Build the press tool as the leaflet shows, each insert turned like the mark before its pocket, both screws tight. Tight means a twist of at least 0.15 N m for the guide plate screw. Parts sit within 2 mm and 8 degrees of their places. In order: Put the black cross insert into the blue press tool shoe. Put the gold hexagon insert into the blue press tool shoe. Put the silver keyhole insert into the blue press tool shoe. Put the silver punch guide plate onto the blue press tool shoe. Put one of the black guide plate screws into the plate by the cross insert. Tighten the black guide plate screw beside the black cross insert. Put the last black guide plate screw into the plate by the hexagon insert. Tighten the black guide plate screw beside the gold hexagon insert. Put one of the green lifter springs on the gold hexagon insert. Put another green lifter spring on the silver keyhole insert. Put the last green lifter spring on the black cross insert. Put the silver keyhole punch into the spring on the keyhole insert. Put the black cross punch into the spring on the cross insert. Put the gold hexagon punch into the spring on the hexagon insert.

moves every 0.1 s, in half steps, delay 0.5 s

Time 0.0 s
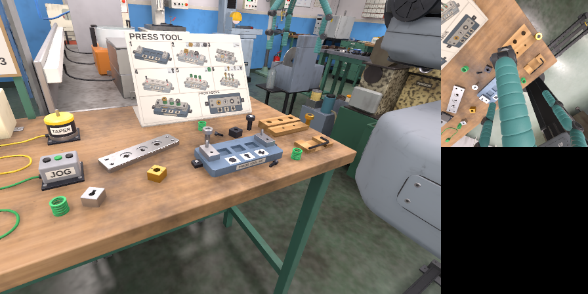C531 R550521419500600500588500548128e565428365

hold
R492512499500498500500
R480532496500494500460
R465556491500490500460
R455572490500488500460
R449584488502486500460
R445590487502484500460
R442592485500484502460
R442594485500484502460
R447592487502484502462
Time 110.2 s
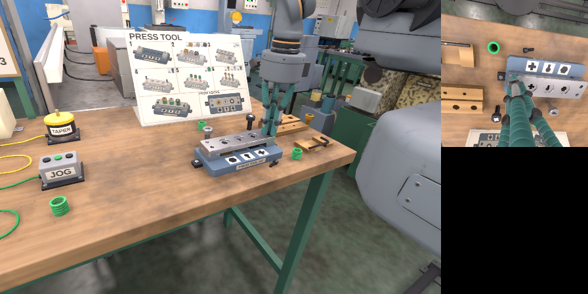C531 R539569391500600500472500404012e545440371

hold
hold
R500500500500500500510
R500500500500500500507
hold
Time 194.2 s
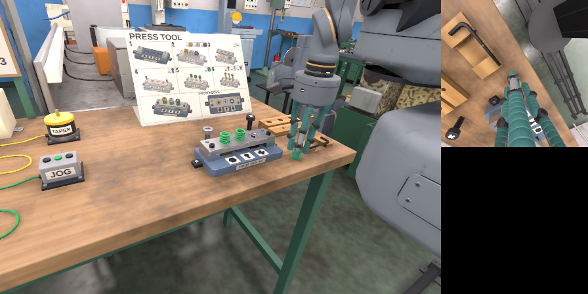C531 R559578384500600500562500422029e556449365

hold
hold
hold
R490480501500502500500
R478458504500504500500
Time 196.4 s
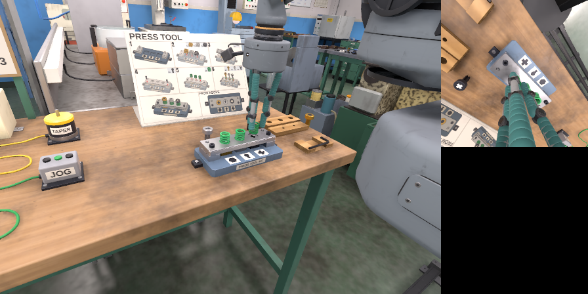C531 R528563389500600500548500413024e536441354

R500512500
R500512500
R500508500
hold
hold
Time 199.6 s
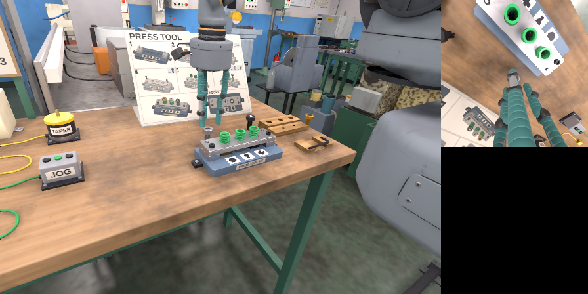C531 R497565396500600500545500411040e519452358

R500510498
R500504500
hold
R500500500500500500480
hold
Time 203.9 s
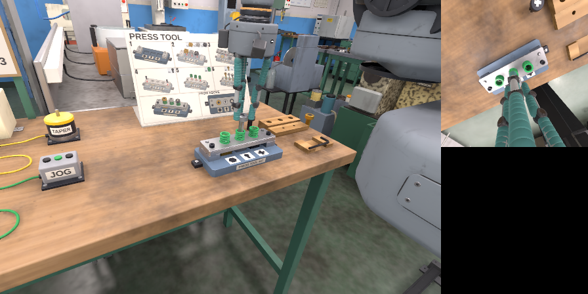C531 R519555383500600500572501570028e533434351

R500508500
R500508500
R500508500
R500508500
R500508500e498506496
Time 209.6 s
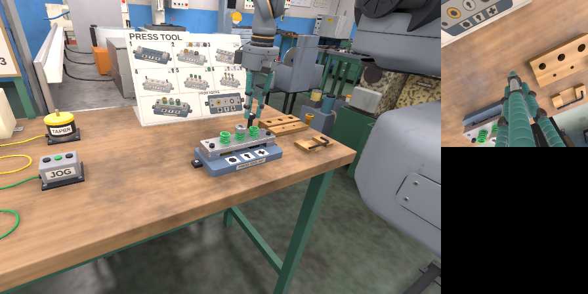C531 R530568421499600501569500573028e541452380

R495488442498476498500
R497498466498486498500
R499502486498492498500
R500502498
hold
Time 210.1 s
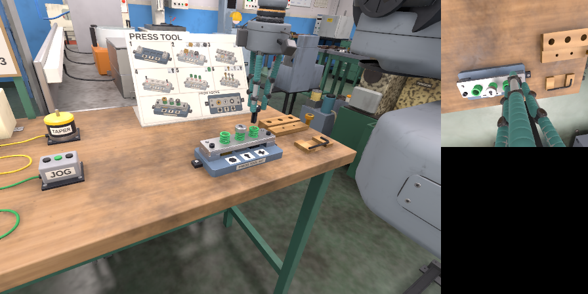C531 R529554397499600502540499592028e541435360

hold
hold
hold
R498502500500502500500
R498504500
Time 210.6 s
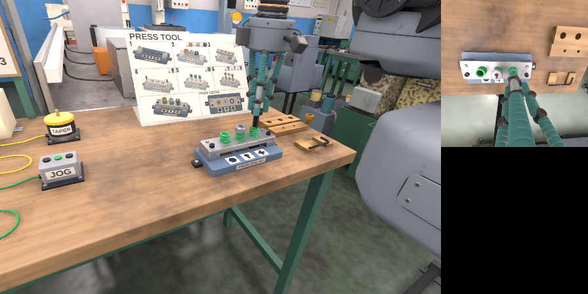C531 R528552388500600500527500596028e540432354

R498508500
R500510500
R500510500
R500510498
R500510498
R500512500
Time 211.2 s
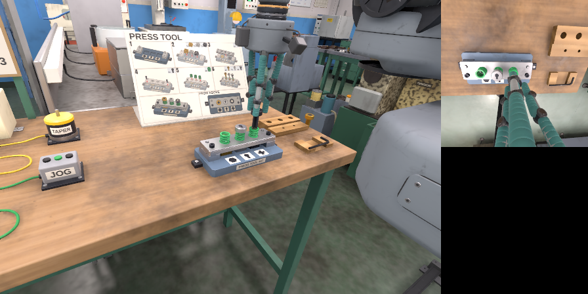C531 R528553388500600500528500596028e540432354

R500512500
R500510500
R502510500
R502508500
R500508500
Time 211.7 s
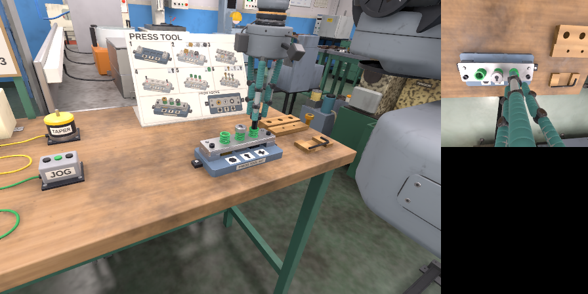C531 R528556388500600500528500596028e539434356

R500508500
R500508500
R500508500
R500510500
R500510500
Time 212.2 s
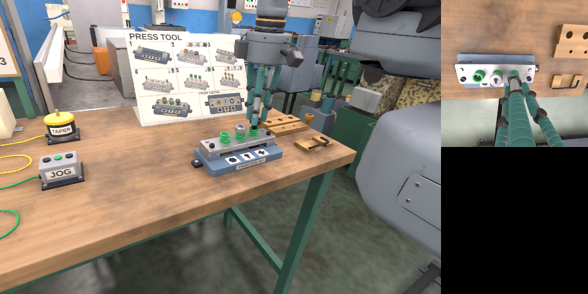C531 R528559388500600500528500596028e538435358

R500508500
R500504500
hold
hold
R500502500500500500510
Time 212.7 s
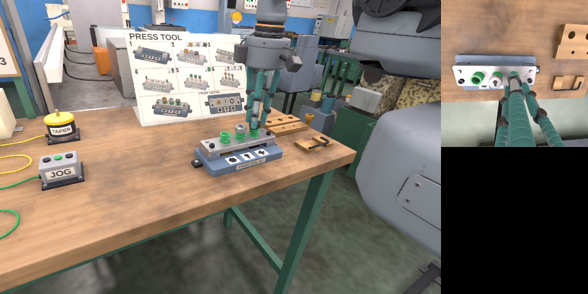C531 R528562388500600500528500596028e538437360

R500502500500500500509
hold
hold
hold
hold
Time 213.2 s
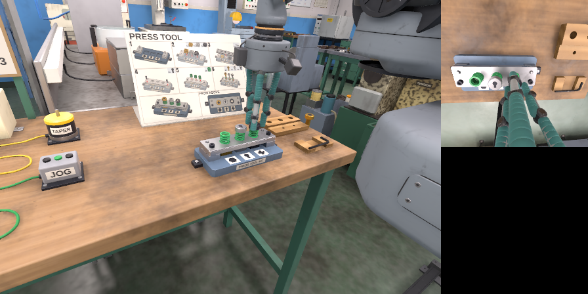C531 R528563389500600500528500596030e537437361

R502484502
R509470507500502500500
R526468520500506500500e521488490
R541476535500512500500e528494502
R558490549498516500500
R576504564498518500500
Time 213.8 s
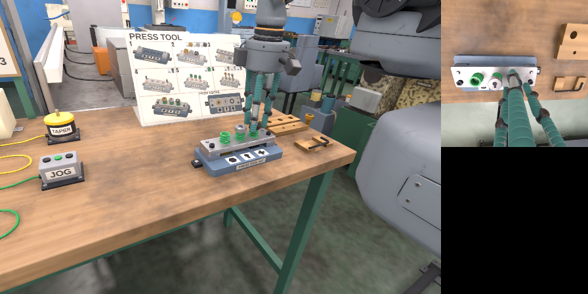C531 R528563388500600500528500596037e537438361

R584512571500520500500
R589516573502522500500
R588516571502524500500
R588516571500524500500
R589516573500522500500
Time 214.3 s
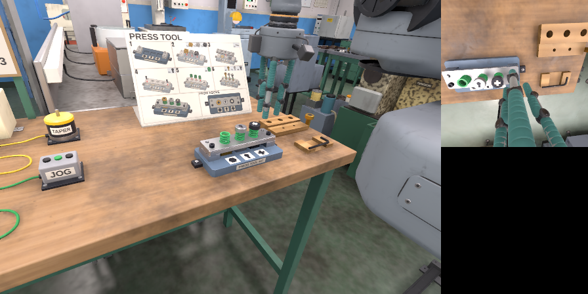C531 R539557397500600500537500593037e544435361

R587518573502520500500
R582516567502520500500
R575516560502520500500
R560514549502516500500
R543510536502510500500
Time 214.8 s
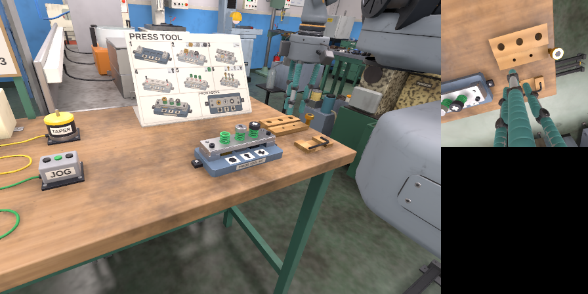C531 R563561417500600499556501583037e560442377

R522506520502506500500
hold
hold
hold
R498508502
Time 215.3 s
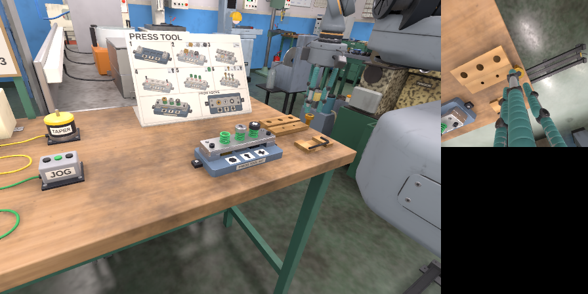C531 R582565433499600499569501572037e575451390

R496520504
R496526504
R498526502
R500520500
R500510500
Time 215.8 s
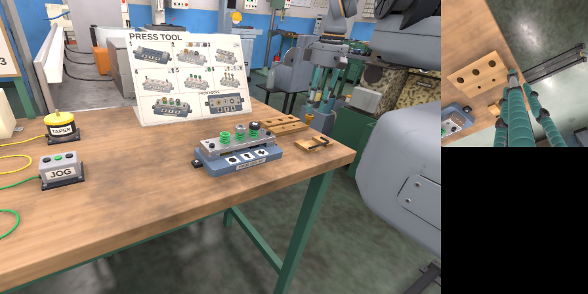C531 R584566435499600500570501571037e577453392

R500504500
hold
hold
R500500500500500500483
hold
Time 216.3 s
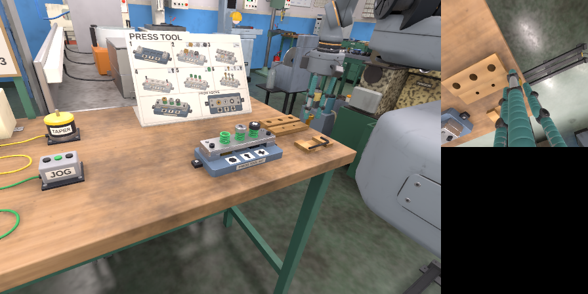C531 R583572435499600500570501571037e577457394

hold
hold
hold
hold
hold
hold
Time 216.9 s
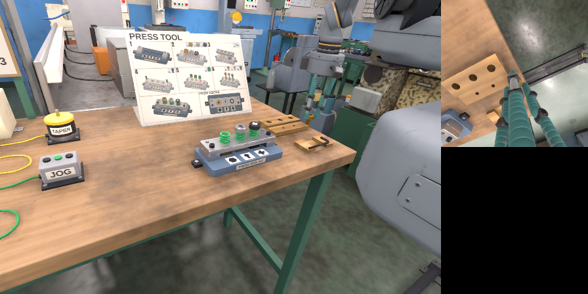C531 R583572435499600500570501571029e577457394

R500476500
R498452496
R485434487
R470424475
R446428459500500498500
R427440444
R412458433
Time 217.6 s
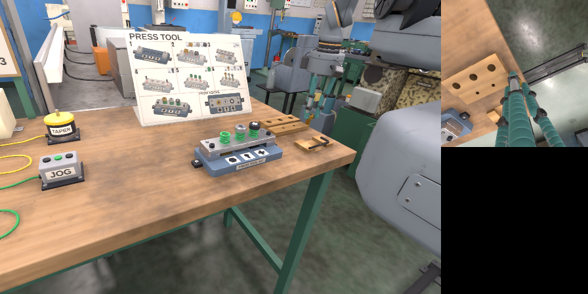C531 R583569436499600500570500571028e577454392

R403474426
R399488421e430476438
R397496419498502500500e431482440
R395498419e435484441
R399498423e439486443
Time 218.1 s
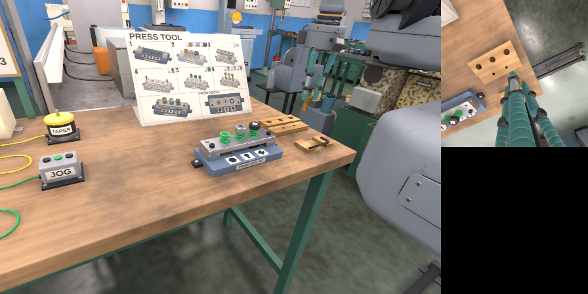C531 R573552427500600501570499571028e568441380

R399498423e441488443
R399496421e443490443
R399494421e445492441
R403494426e447496444
R418502437498502502500
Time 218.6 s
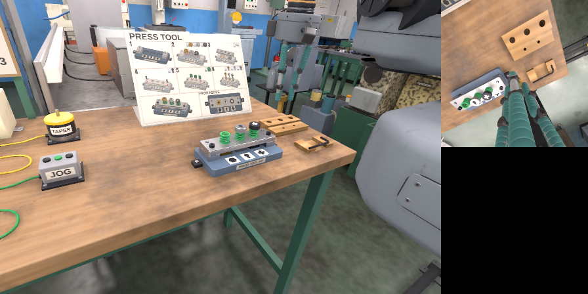C531 R546549406500600501571499570028e550434363

R438514451
R463522471
R483524487
R494514497
R500506500
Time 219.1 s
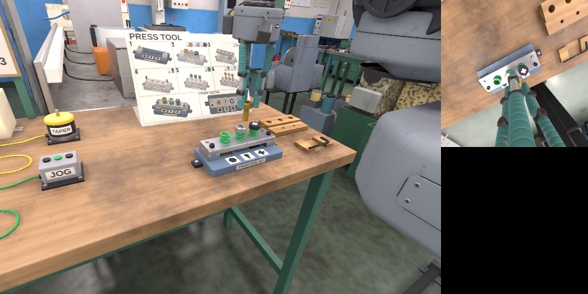C531 R518548385501600501571499570028e534431347

R500500500
hold
hold
hold
R500500500
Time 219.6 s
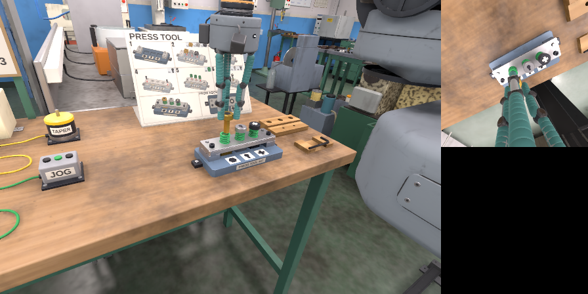C531 R509553377500600500572500570028e528434344

R500502500
R498506500
R498508500
R500510500
R500510500
R500510500
R502510500
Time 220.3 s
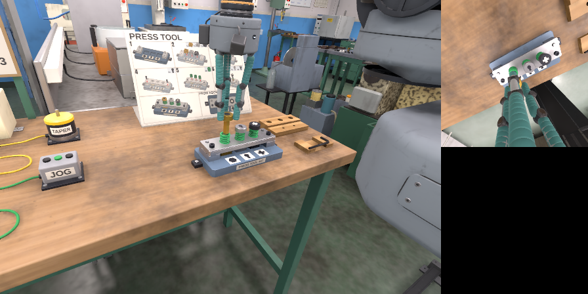C531 R509553377500600500572500570028e528434345

R502510500
R500510500
R500512500
R500512500
R500508500
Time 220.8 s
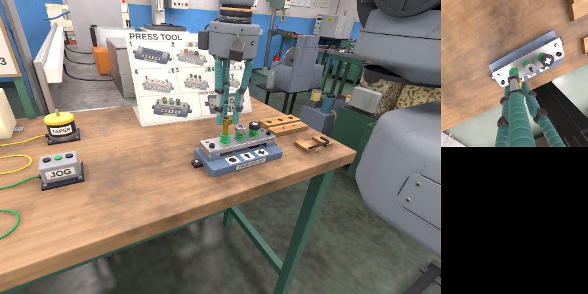C531 R508556377500600500572500570028e527435346

R500506500
R500508500
R500508500
R500508500
R500510500
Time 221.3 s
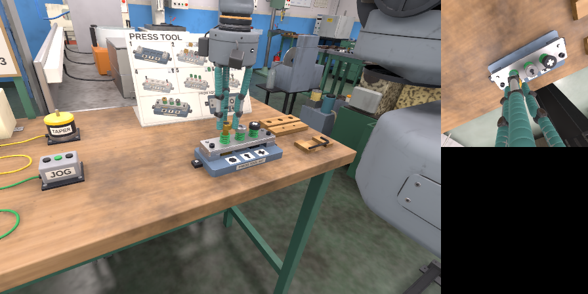C531 R509559377500600500572500570028e526437348

R500510498
R500510498
hold
R500500500500500500500
hold
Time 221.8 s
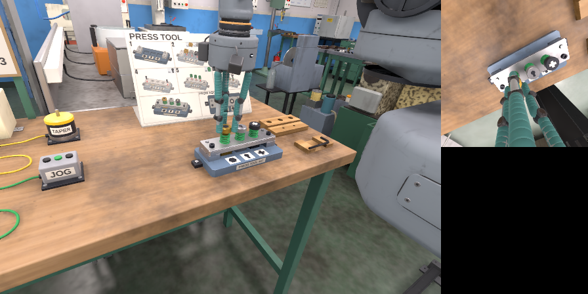C531 R509561378500600500572500570028e525438349

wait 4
R500500500500500500510
R500500500500500500509
hold
hold
hold
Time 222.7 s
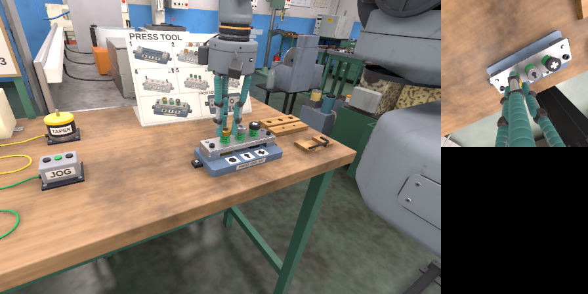C531 R509563377500600501572500570028e524439350

hold
R500484500
R500464498
R500444498
R500432500498500500533
R500422502
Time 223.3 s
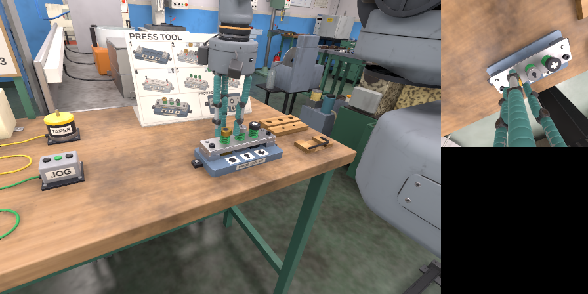C531 R509563377500600501572500570037e524439350

R500420500
R500430500500500498500
R500446500
R500470500
hold
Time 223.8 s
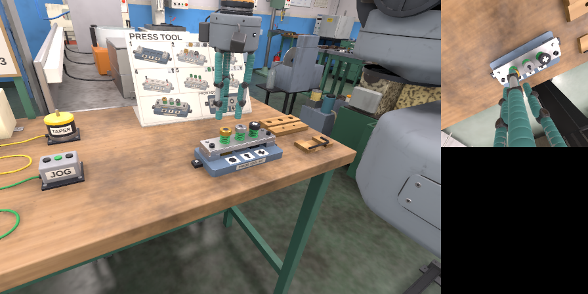C531 R509550377499600500572500570039e528433344

hold
hold
hold
hold
hold
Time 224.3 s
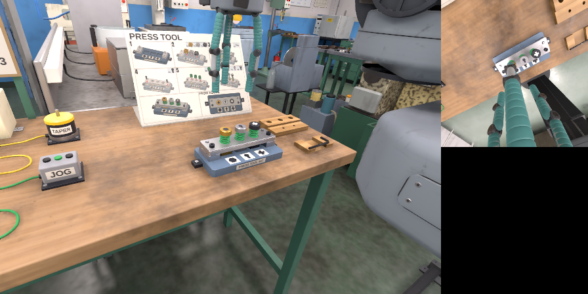C531 R509535377500600500572500570070e533427336

hold
hold
hold
hold
hold
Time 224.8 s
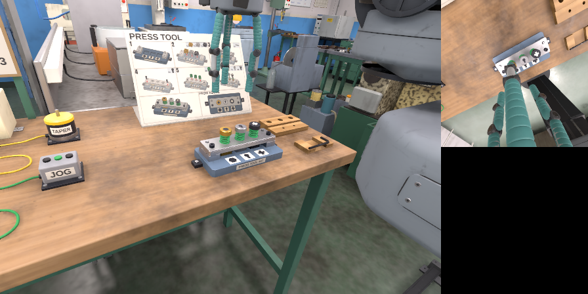C531 R509535377500600500572500570070e533427336

hold
hold
hold
hold
hold
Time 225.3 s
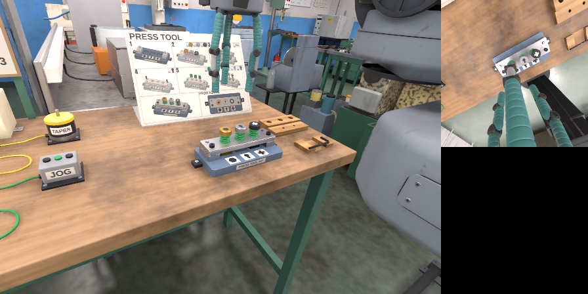C531 R509535377500600500572500570070e533427336

done
